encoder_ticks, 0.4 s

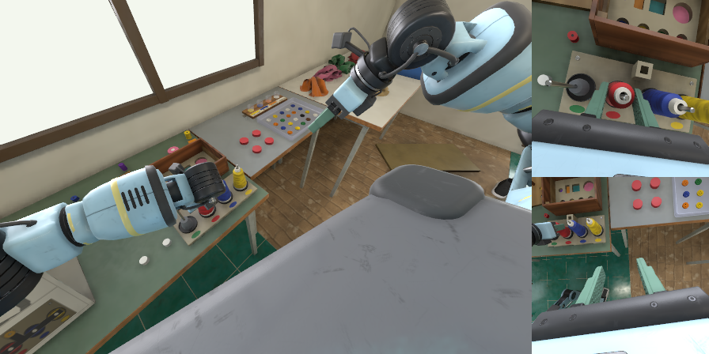R joints 107 85 -63 130 -87 81 22, 417 -343 1121, 46 20 -87, 42 -91 1, 52. L joints 99 6 -98 91 -132 88 106, 522 -16 885, 49 14 -86, 27 -96 0, 38. Torso joints 452. Base. Head -30 50. Camera 153 -39 1363, 56 -32 -77, -50 -87 0
3267,3011,1336,3532,1062,2965,2302,52,3179,2115,931,3083,551,3054,3249,38,452,0,0,2048,1706,2617

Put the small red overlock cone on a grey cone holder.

3267,3011,1336,3531,1062,2965,2301,52,3176,2112,931,3076,553,3053,3246,52,452,0,0,2048,1706,2617
